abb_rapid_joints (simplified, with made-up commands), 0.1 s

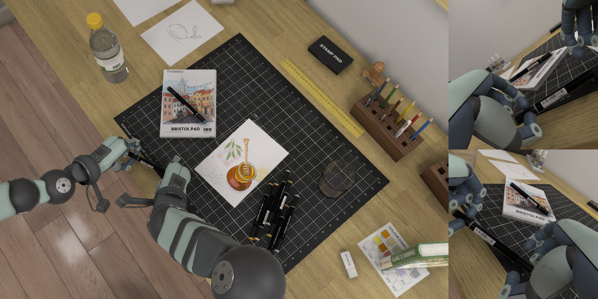R joints 126 32 27 114 25 33 13, 562 -202 26, 25 34 -90, 88 -46 7, 21, tips 14 16 90, 14 63 91, 5 37 62, -8 34 55. L joints 100 0 44 72 -4 16 -39, 621 -133 21, 21 -43 -88, -78 46 -42, 2, tips 15 -28 91, 16 -47 92, 5 -38 53, -9 -36 47. Torso joints 515. Camera 252 -327 945, 38 -1 -93, -3 -100 0
T_ROB_R: MoveAbsJ [125.5,31.7,27.1,114.0,24.8,32.5,12.9], v10, fine, tool0;
T_ROB_R: g_MoveTo 21.1;
T_ROB_R: Set_thumb [14.0,16.0,90.0];
T_ROB_R: Set_index [13.9,62.6,91.1];
T_ROB_R: Set_middle [5.5,36.9,62.4];
T_ROB_R: Set_ring [-8.2,33.6,55.1];
T_ROB_L: MoveAbsJ [99.9,-0.2,44.5,72.3,-3.5,16.4,-38.8], v10, fine, tool0;
T_ROB_L: g_MoveTo 2.1;
T_ROB_L: Set_thumb [15.1,-27.7,91.0];
T_ROB_L: Set_index [15.8,-47.2,92.2];
T_ROB_L: Set_middle [5.4,-37.6,52.5];
T_ROB_L: Set_ring [-8.6,-36.0,47.1];
Set_torso [514.7];

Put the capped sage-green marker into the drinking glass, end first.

T_ROB_R: MoveAbsJ [125.4,31.6,27.2,113.5,24.8,32.2,12.8], v20, fine, tool0;
T_ROB_R: g_MoveTo 21.3;
T_ROB_R: Set_thumb [14.1,16.2,90.0];
T_ROB_R: Set_index [13.6,62.5,90.9];
T_ROB_R: Set_middle [5.5,36.9,62.5];
T_ROB_R: Set_ring [-8.2,33.6,55.2];
T_ROB_L: g_MoveTo 0.0;
T_ROB_L: Set_thumb [16.6,-36.2,86.6];
T_ROB_L: Set_index [16.7,-41.2,88.3];
T_ROB_L: Set_middle [5.4,-37.5,53.1];
T_ROB_L: Set_ring [-8.5,-36.0,47.0];
